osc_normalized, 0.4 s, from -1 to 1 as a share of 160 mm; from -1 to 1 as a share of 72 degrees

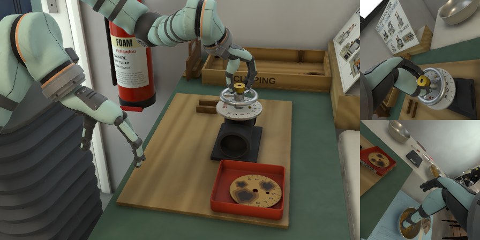R 427 -179 236, 0 0 -100, 100 0 0, 81, tips 13 -10 103, 18 89 104, 3 90 105. L 528 224 176, 1 0 -100, -59 -81 0, 32, tips 13 -17 105, 18 -62 105, 3 -62 105. Base. Camera 742 -618 599, -35 79 -51, 92 38 -5

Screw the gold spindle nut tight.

[-0.002, 0.002, 0.001, 0.000, 0.000, 0.000, -1.00, 0.000, 0.000, 0.000, 0.000, 0.000, 0.000, 0.000, 0.000, 0.000, 0.000, 0.005, 0.000, 0.003, -0.001, -0.003, 0.37, -0.006, -0.031, 0.000, 0.000, 0.020, 0.000, 0.000, 0.020, 0.000, 0.000, 0.000, 0.000]
